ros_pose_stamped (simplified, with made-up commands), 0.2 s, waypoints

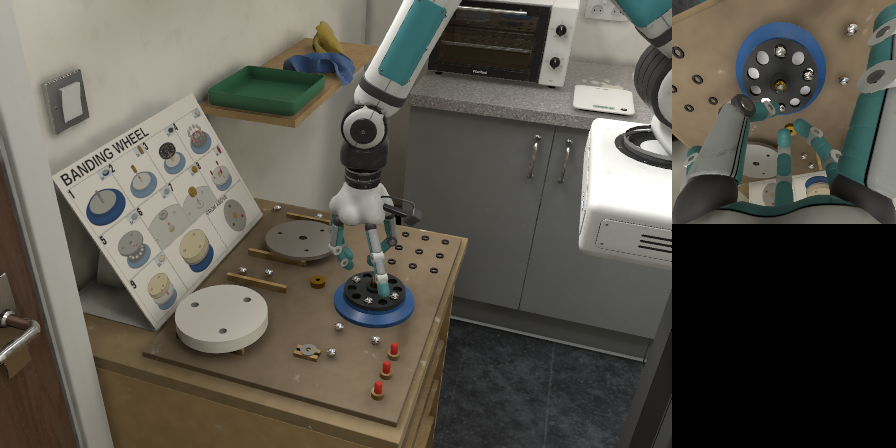R 499 96 945, 1 0 -100, 94 33 0, 26, tips 0 -21 146, 112 -36 129, 12 17 146, -12 17 146, -112 -37 129. Base. Camera 231 990 1562, 28 -81 -51, -94 -34 2
pose: {position: {x: 0.4990, y: 0.0956, z: 0.9454}, orientation: {x: 0.579, y: 0.815, z: 0.001, w: 0.003}}
gripper: {position: 0.0260}
thumb: {thumb_x: 0.0000, thumb_y: -0.0214, thumb_z: 0.1462}
index: {index_x: 0.1123, index_y: -0.0365, index_z: 0.1294}
middle: {middle_x: 0.0121, middle_y: 0.0167, middle_z: 0.1464}
ring: {ring_x: -0.0121, ring_y: 0.0170, ring_z: 0.1461}
little: {little_x: -0.1125, little_y: -0.0367, little_z: 0.1290}
base: {forward: 0.0000, left: 0.0000, turn_left: 0.000}

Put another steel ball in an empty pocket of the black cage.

pose: {position: {x: 0.4903, y: 0.1109, z: 0.9487}, orientation: {x: 0.515, y: 0.857, z: 0.000, w: 0.002}}
gripper: {position: 0.0268}
thumb: {thumb_x: 0.0000, thumb_y: -0.0217, thumb_z: 0.1462}
index: {index_x: 0.1124, index_y: -0.0366, index_z: 0.1297}
middle: {middle_x: 0.0123, middle_y: 0.0173, middle_z: 0.1465}
ring: {ring_x: -0.0125, ring_y: 0.0178, ring_z: 0.1461}
little: {little_x: -0.1116, little_y: -0.0364, little_z: 0.1297}
base: {forward: 0.0000, left: 0.0001, turn_left: 0.000}
